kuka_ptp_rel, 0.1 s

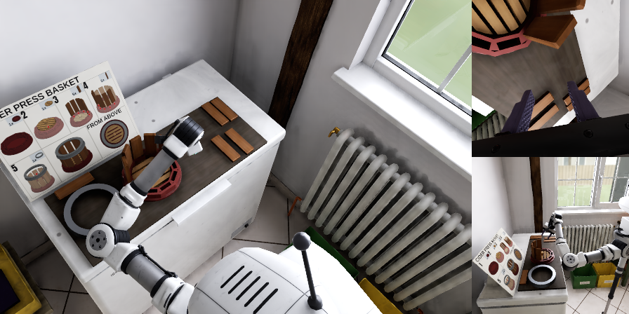R joints -24 80 61 107 116 97 -154, 771 -244 147, 46 -28 -84, 87 -7 49, 50. Torso joints 569. Base. Camera 109 158 1167, 42 -40 -82, -57 -82 11

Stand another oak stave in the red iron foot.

PTP_REL {A1 3.31, A2 2.43, A3 3.93, A4 0.12, A5 2.77, A6 0.32, A7 2.71}
